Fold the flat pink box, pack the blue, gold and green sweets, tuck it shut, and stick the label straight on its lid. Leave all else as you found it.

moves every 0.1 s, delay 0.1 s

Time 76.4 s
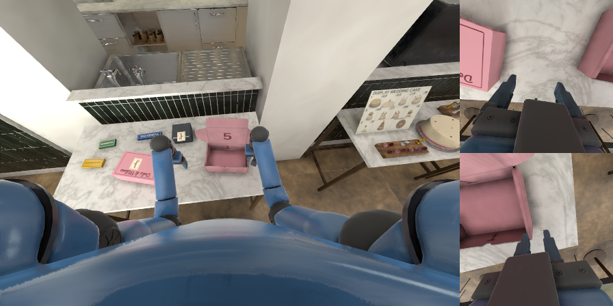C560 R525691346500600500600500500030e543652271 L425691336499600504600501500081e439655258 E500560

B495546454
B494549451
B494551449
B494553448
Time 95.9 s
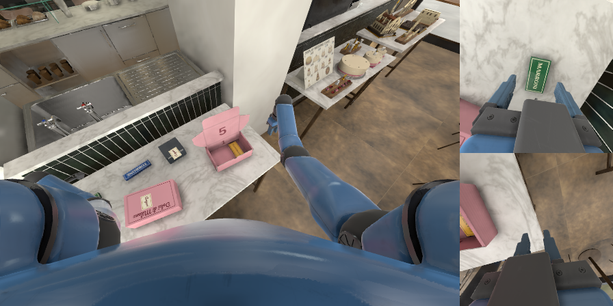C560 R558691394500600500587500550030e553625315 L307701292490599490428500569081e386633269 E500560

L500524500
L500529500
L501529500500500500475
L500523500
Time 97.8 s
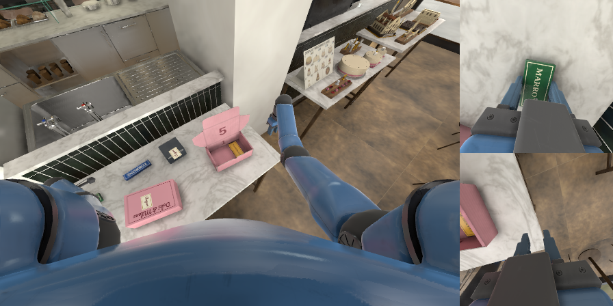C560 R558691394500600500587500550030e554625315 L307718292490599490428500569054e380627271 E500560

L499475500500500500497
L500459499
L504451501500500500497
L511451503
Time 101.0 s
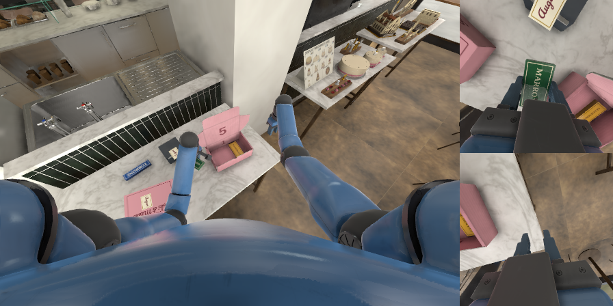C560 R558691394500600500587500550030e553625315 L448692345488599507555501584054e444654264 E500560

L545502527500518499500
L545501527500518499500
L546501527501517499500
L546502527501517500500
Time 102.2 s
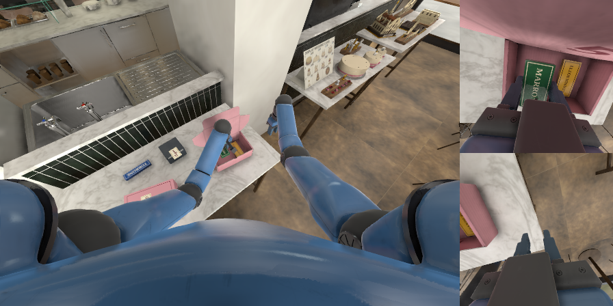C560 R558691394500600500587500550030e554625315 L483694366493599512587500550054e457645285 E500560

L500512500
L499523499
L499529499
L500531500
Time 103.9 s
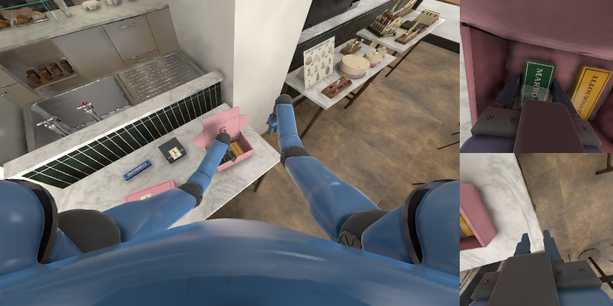C560 R558691394500600500587500550030e554625315 L482718366493599512587500550068e457645286 E500560

L498448498
L492451495
L479464488
L465479479
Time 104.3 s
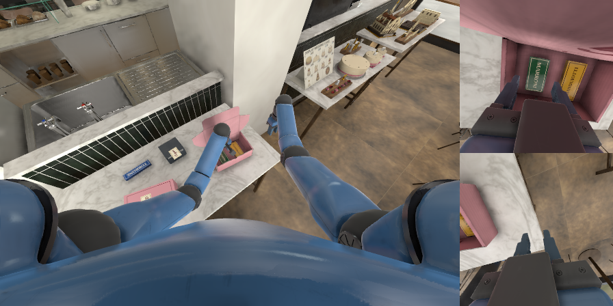C560 R558691394500600500587500550030e553625315 L481697365493599513587500550068e456646284 E500560

L457491474499503500500
L455498473499508500513
L455501473498512501500
L455501473498515501500
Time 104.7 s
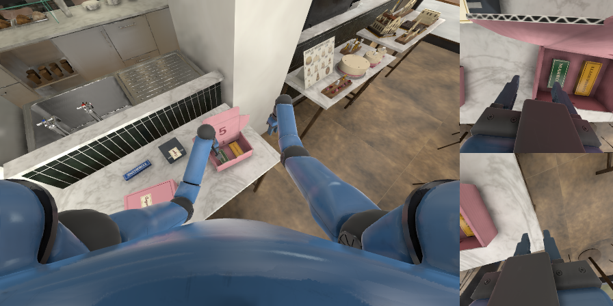C560 R558691394500600500587500550030e554625315 L464691355494599512589500545068e448651272 E500560

L454501476498516501500
L453501480498516501500
L451501487498516501500
L449501493498516501500
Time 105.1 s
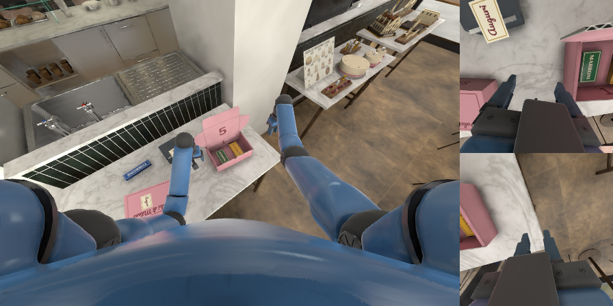C560 R558691394500600500587500550030e553625315 L443692344496599511598501522081e442654261 E500560

L449500498498517501500
L448500500498517501500
L448500501498516501500
L448500500498516501500
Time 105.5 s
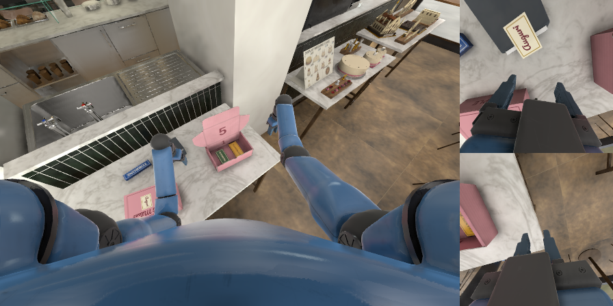C560 R558691394500600500587500550030e554625315 L420692342498600509600502496081e438654261 E500560

L448499501498517501500
L448499501498517501500
L448499500498516501500
L448500500498516501500
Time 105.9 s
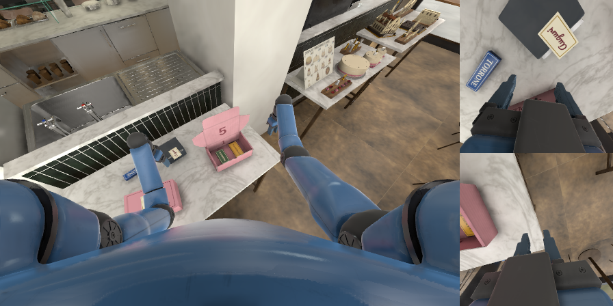C560 R558691394500600500587500550030e554625315 L397692342500600506596502471081e431652268 E500560

L448500501498516501500
L448499501498516501500
L448500500499517501500
L450504500499517501500
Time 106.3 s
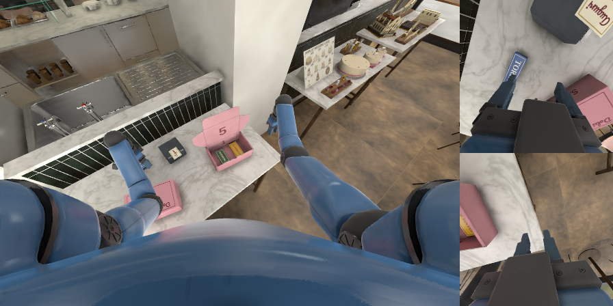C560 R558691394500600500587500550030e554625315 L374692342501600503585501448081e420647276 E500560

L461519500498516502500
L474531500498515502500
L487523500499509501500
hold
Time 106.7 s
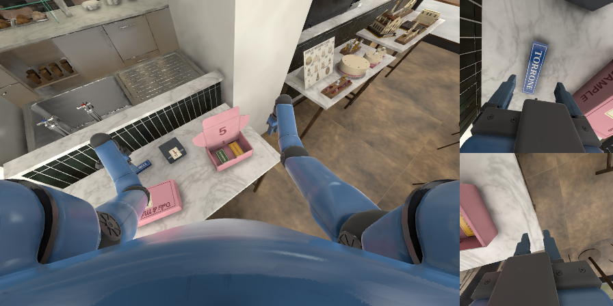C560 R558691394500600500587500550030e554625315 L357700342500600500570500428081e410642282 E500560

hold
hold
hold
hold
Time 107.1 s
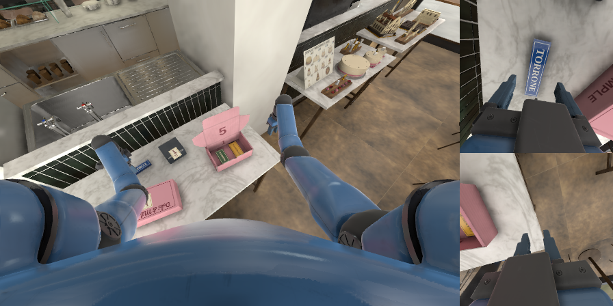C560 R558691394500600500587500550030e553625315 L355702341500600500568500427081e409641282 E500560

L499512500500501500485
L499524500500502500500
L500529499
L500529500
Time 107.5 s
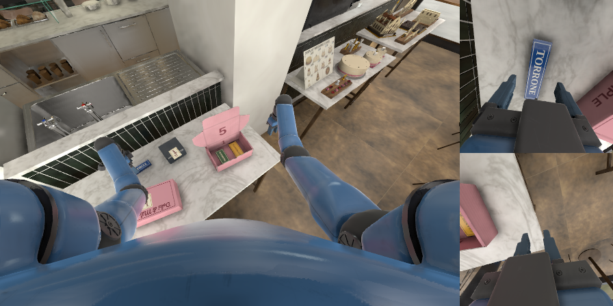C560 R558691394500600500587500550030e554625315 L355707342500600500567500426081e409641283 E500560

L500524500501500500474
L500515500
L500507500
hold
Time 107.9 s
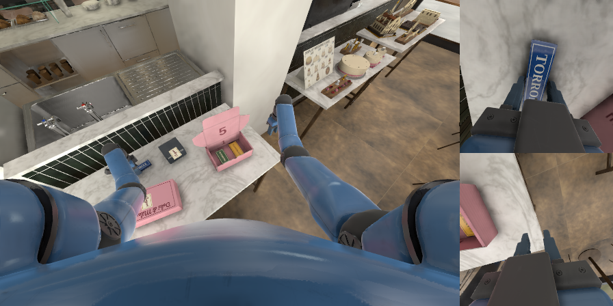C560 R558691394500600500587500550030e554625315 L355718341500600500567500426048e407640284 E500560

hold
hold
hold
L500500499500500500497
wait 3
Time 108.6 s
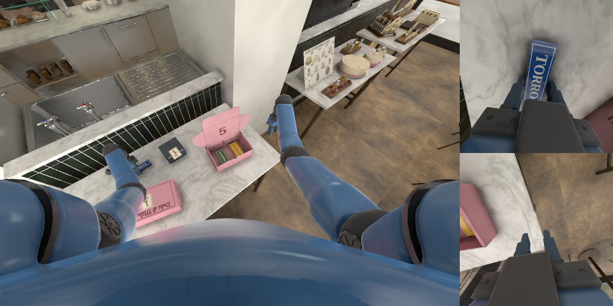C560 R558691394500600500587500550030e554625315 L355719341500600500567500426048e407640284 E500560

L500499500500500500497
hold
L500500500500500500497
hold
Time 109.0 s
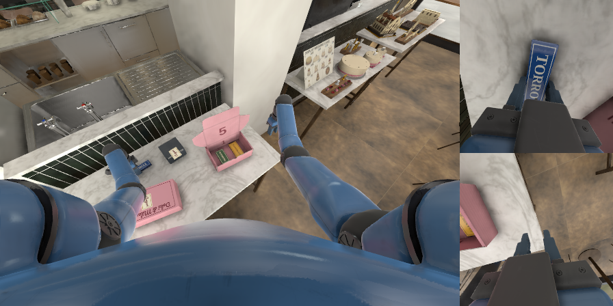C560 R558691394500600500587500550030e554625315 L355718341500600500567500426042e407640284 E500560

L501500500500500500497
hold
L500496500500500500497
L500489500500500500497
L500475500500500500497
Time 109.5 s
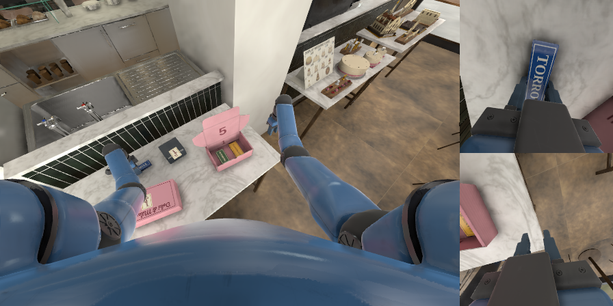C560 R558691394500600500587500550030e554625315 L356718341500600500567500426039e408640284 E500560

L500458500500500500497
L504449499
L512450499500500500497
L525462500
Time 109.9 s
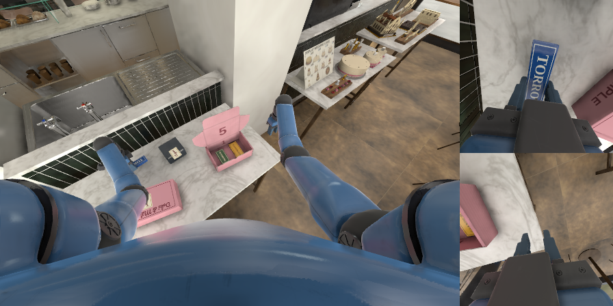C560 R558691394500600500587500550030e554625315 L356702341500600501567501426039e410642281 E500560

L540480499
L550492499
L553498500499501500500
L554500500
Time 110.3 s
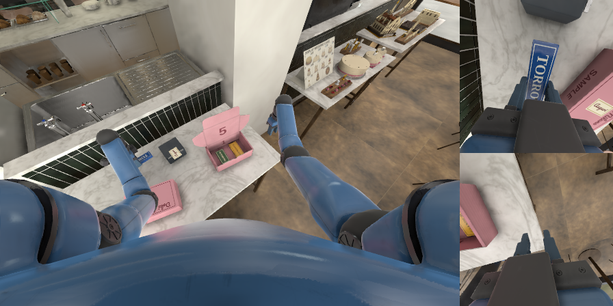C560 R558691394500600500587500550030e554625315 L372691341500600501567501426039e419647277 E500560

L554501499500502499500
L554501499500503499500
L553501499500503499500
L553501499500503500500
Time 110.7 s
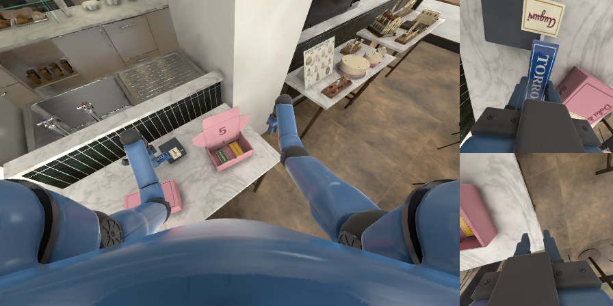C560 R558691394500600500587500550030e554625315 L396691342499600500564500424039e430651271 E500560

L554501499500503500500
L554501500500502499500
L553500500500502499500
L553501500500503499500
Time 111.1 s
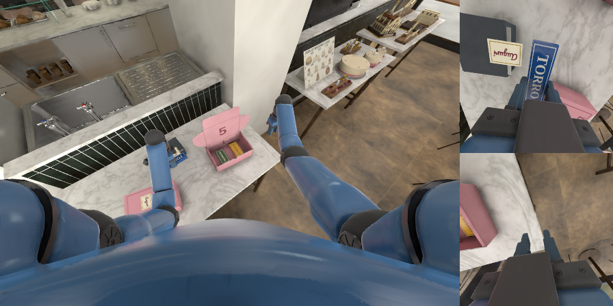C560 R558691394500600500587500550030e553625315 L420692342499600500561501421039e437653266 E500560

L553501502500503499500
L552501507500502500500
L551501514500503500500
L549501520500503499500
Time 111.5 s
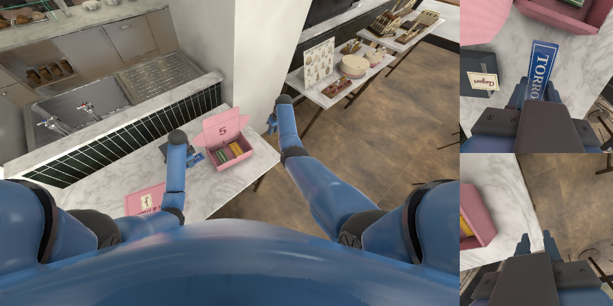C560 R558691394500600500587500550030e554625315 L443692343499600500558500419039e442653266 E500560

L548502524500502499500
L548502526500502499500
L547501526500503499500
L547501526501503500500
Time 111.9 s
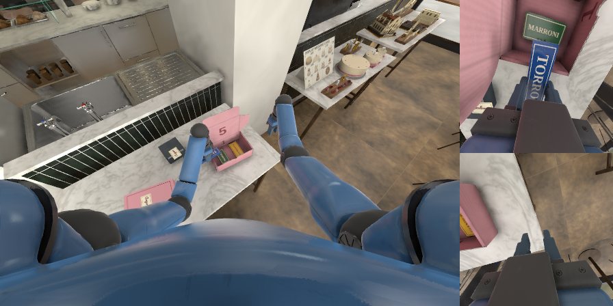C560 R558691394500600500587500550030e554625315 L465693353500600500555500417039e448650276 E500560

L547501525501503500500
L547501525500503499500
L547501526500502499500
L536500520501502500500
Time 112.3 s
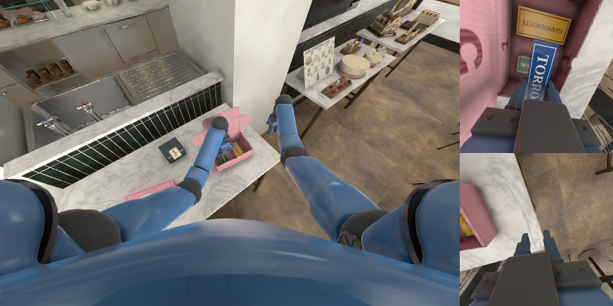C560 R558691394500600500587500550030e553625315 L486694364499600500551500414039e458642290 E500560

L517499509
L503499502
L498499500500500499500
hold
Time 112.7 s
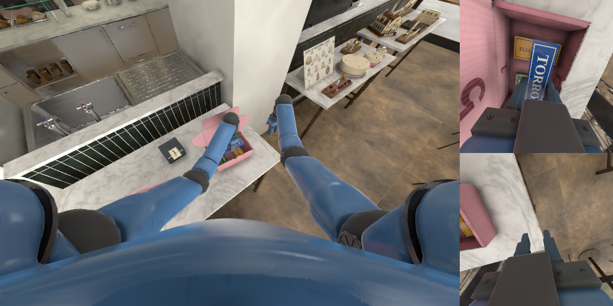C560 R558691394500600500587500550030e553625314 L495695369499600500550501413039e463637296 E500560

hold
hold
L501511500
L500523500
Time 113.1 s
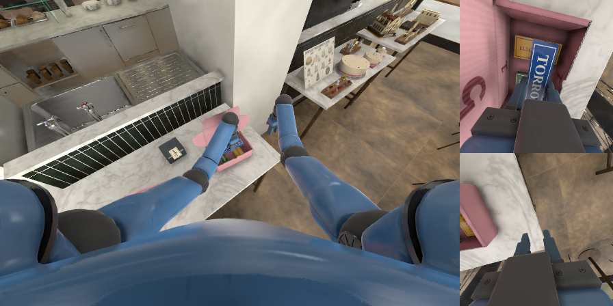C560 R558691394500600500587500550030e554625315 L495695370500600500550500413039e463637296 E500560

L500525499
L500522500
L500521500
L500520500
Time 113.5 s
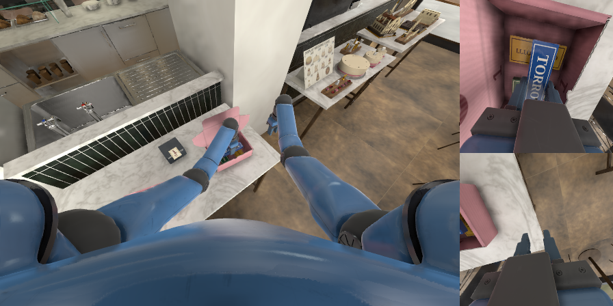C560 R558691394500600500587500550030e554625315 L495705369500600500550500413039e464637297 E500560

L500516500
L500512499500500500514
L500506499
hold
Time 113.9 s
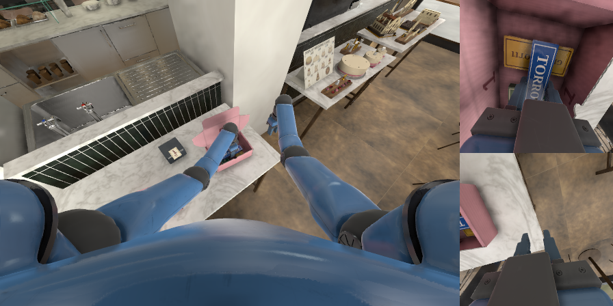C560 R558691394500600500587500550030e553625315 L495713369500600500550500413039e464635298 E500560

hold
hold
L500500500
hold
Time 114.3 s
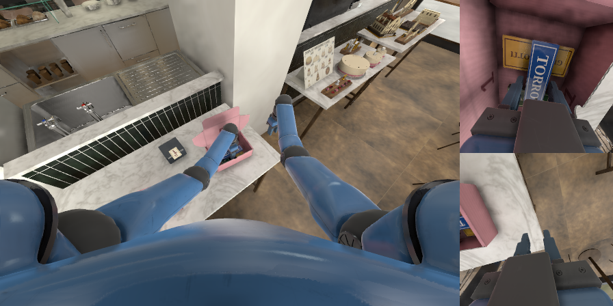C560 R558691394500600500587500550030e554625315 L495714369500600500550500413053e464635298 E500560

hold
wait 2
R496500485500505500500 L500480500
R492500470500510500500 L499460500500499500500
R490500463500511500500 L496454496501493500500
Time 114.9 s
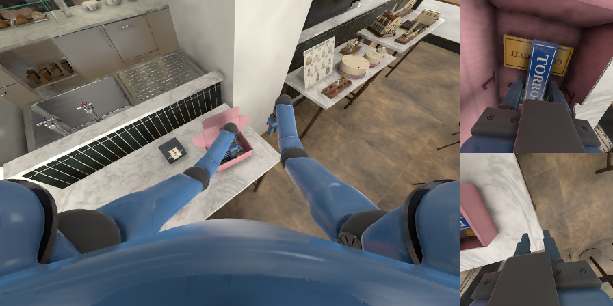C560 R558691392500600500588500547030e553628312 L495710369500600500550500413053e464636297 E500560

R490499463500511500500 L491456491501486500500
R491500463500511500500 L480470483500479500500
R491501464500511500500 L470484476500473499500
R490501465499511500500 L465494472500470499500
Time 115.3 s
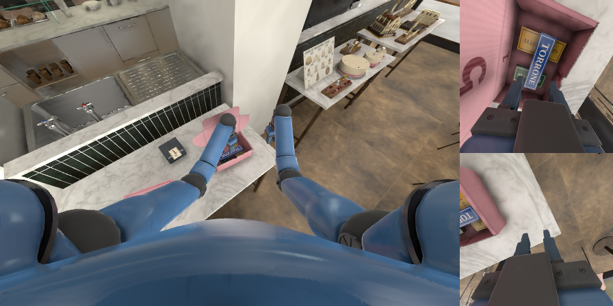C560 R554691376500600501595500531030e551641296 L490692366500600501566501425053e460641292 E500560

R490500465499511500500 L463498471500469499500
R491500465499511500500 L463500470500469500500
R491500465500511500500 L464500470500470500500
R491500465500511501500 L464500470500470500500
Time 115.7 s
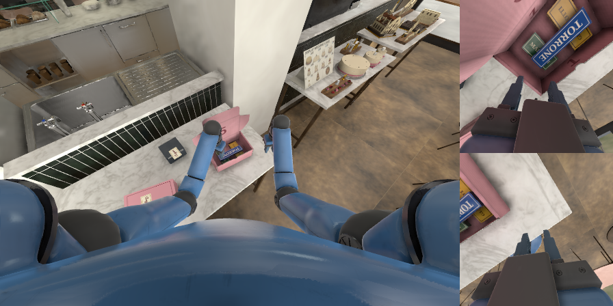C560 R550691360500600500599500514030e550648282 L475691353501600502593500462053e451649277 E500560

R491500467499510501500 L466500472501472500500
R495500480499506500500 L479501483500483500500
hold
L500500501500500500500
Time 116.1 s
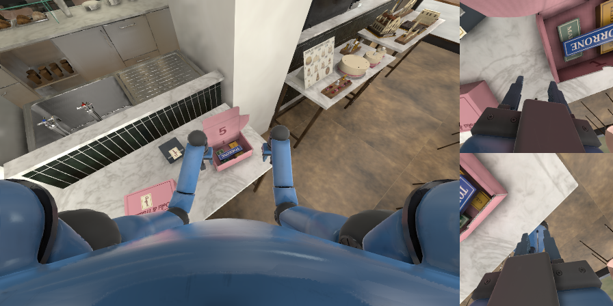C560 R546691348500600500600500500030e549652271 L462691343501600504600499500053e446653265 E500560

R500501502500500500500
hold
B500499501
B502494507
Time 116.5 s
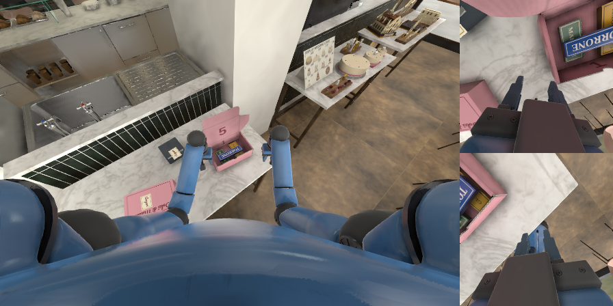C560 R546691347500600500600500500030e549652269 L461691342501600504600499500053e445653264 E500560

B505484517
B508472530
B512461541
B515453550
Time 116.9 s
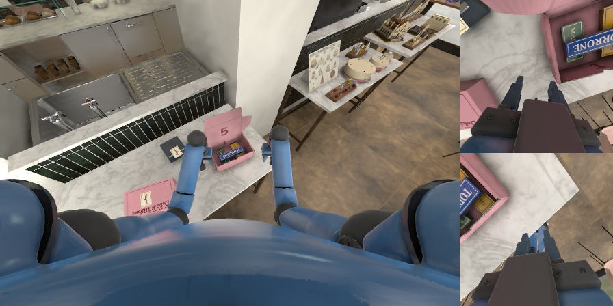C560 R547691348501600500600499500030e551653271 L463691343501600504600499500053e448653265 E500560

B518446557
B519442563
B520441565
B520442565
